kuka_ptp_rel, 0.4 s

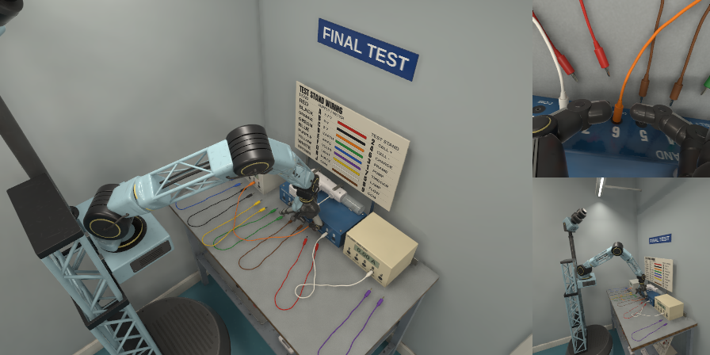R joints 41 60 31 98 -51 32 -76, 726 -224 57, 8 0 -100, -10 100 -1, 20, tips 0 -23 158, 30 125 157, 0 21 160, -30 125 157. Torso joints 629. Camera -34 -911 1326, 45 56 -69, 76 -65 -4

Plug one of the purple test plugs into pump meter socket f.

PTP_REL {A1 4.18, A2 -5.66, A3 4.48, A4 1.25, A5 4.42, A6 5.18, A7 -4.70}
GRIP(20.3)
